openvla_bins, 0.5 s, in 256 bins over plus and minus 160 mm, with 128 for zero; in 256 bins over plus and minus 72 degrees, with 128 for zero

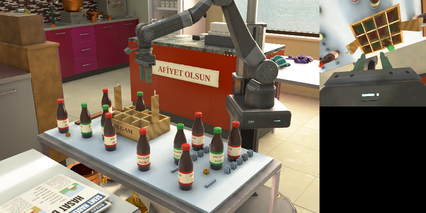R -67 -130 1660, 1 94 34, -55 -28 78, 43. Base. Camera 724, -2 -94 -34

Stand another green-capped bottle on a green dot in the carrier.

167 156 45 128 127 127 99 128 128 128
